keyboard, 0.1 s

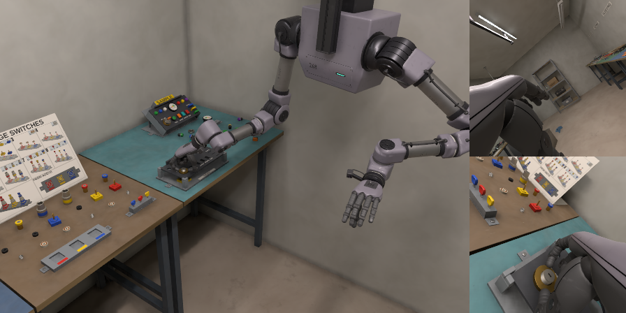R -202 929 1515, -3 100 -1, -97 -2 22, 20, tips 15 23 109, 23 72 111, 5 45 63, -12 43 56, -28 40 51. L 341 754 961, -33 77 -55, 39 64 66, 96, tips 15 12 123, 26 -105 124, 5 -106 125, -16 -106 122, -40 -102 103. Base. Camera 981, 1 49 87, 100 -1 0

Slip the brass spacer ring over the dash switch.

R> x14 thumb -2 -12 5 index 1 13 7
